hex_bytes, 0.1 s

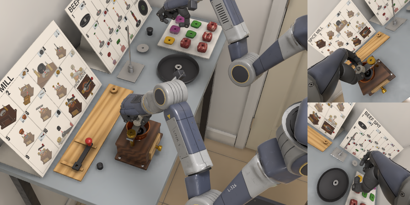R 62 915 1100, 0 100 0, -93 0 38, 22, tips 16 21 106, 17 73 108, 6 44 74, -10 40 66, -21 39 59. L -55 974 738, -1 100 2, 85 2 -52, 20, tips 15 -30 124, 23 -64 125, 6 -65 126, -10 -43 56, -22 -42 51. Base. Camera 1127, -1 77 64, 100 1 0

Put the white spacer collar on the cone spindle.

800800800800800800C378008008008008008008008008008008008008008008007FE7FA81A800800800F36800800800800800800800800800800800800800800800800800800
